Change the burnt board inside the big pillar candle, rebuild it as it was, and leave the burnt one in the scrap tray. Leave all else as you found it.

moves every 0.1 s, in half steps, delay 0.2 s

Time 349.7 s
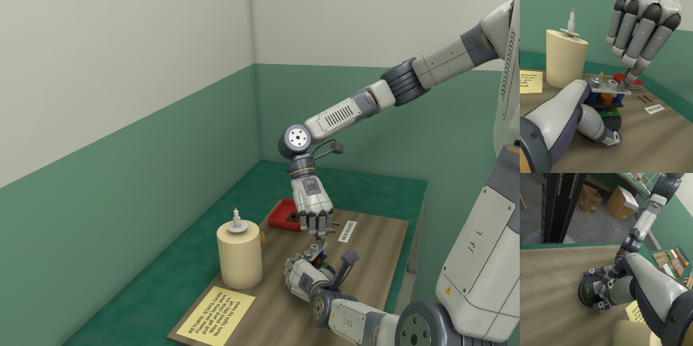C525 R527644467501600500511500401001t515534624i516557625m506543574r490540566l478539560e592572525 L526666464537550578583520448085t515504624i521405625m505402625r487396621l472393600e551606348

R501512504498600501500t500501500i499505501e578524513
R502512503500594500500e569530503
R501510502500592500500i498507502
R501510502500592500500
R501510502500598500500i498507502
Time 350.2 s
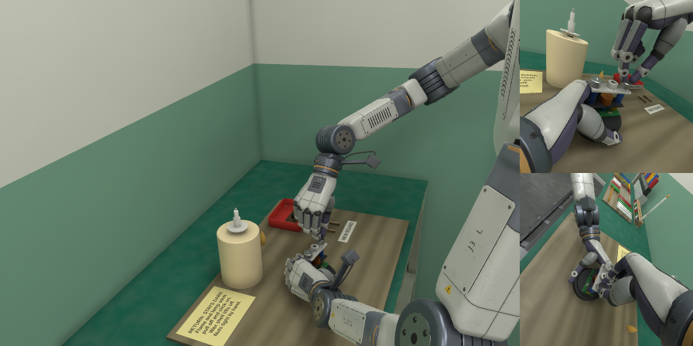C525 R527644467500600500431500427000t515535624i516557625m506544574r490540566l478539560e610577529 L526666464537550578583520448085t515504624i521405625m505402625r487396621l472393600e551606348

R500510500500610500500
R499506498499618503500
R497504499499624503500t502502501i500499500
R497504499501626502500i500497500
R498504501500628500500i500496499e476572365
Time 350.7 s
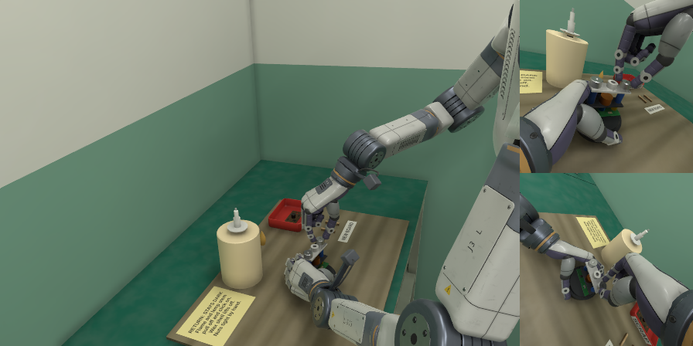C525 R527645467500600500400500506005t513534624i515564627m506544574r490540566l478539560e620596511 L526666464537550578583520448085t515504624i521405625m505402625r487396621l472393600e551606348

R498504501501628502500i500496499
R498504501503624501500t504504499i500495498
R499498498503594501500
R499488498t505505499i500495499e469506453
R498486501501514502500t505504499i500495499
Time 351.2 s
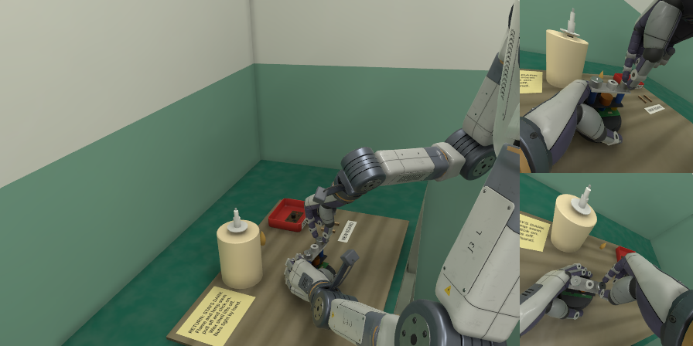C525 R527644468500600500454500589004t513533625i515561626m506544574r490540566l478539560e612609480 L526665464537550578583520448085t515504624i521405625m505402625r487396621l472393600e551606348

Rt501501499i500497499
R499498503500502500500t499498500i500501500
Rt498498500
hold
R500500500500486500500t499499500
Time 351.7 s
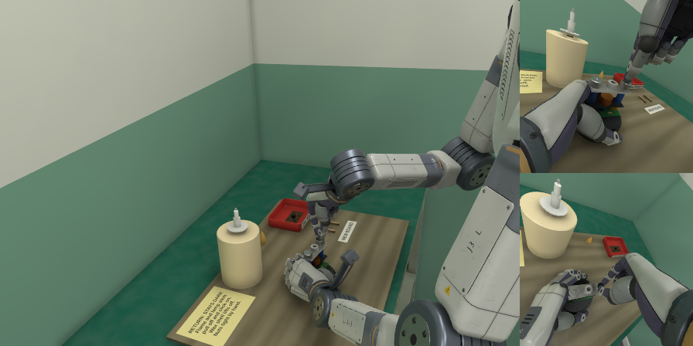C525 R527642467500600500465500594000t517536624i516557625m506544574r490540566l478539560e610609479 L526666464537550578583520448085t515504624i521405625m505402625r487396621l472393600e551606348

R501500502500444500500
R501502502500404500500e547476605
R502500503500382500500
R501500502498378501500
R500500500498376501500e527428633
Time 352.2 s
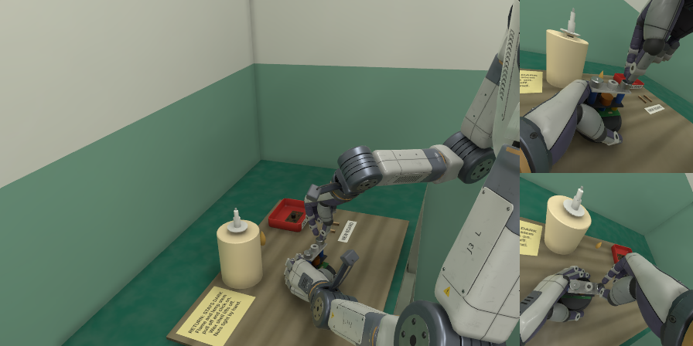C525 R527643468500600501429499571001t516535624i516558625m506544574r490540566l478539560e617605495 L526666464537550578583520448085t515504624i521405625m505402625r487396621l472393600e551606348

R499500498498376501500
R500498500497378499500
R500500500497382499500
R499498503497390499500
R498498501498400501500
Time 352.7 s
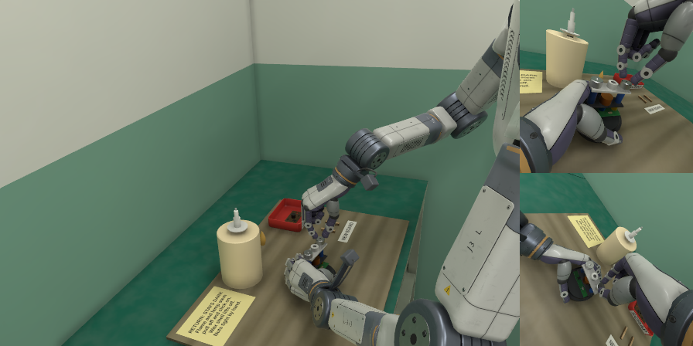C525 R527643467500600501403501476001t516535624i516558625m506544574r490540566l478539560e617586523 L526666464537550578583520448085t515504624i521405625m505402625r487396621l472393600e551606348

R497498502498406501500
R498498501497408499500
R498498501497408499500
R497498499497398499500
R499500498499388498500
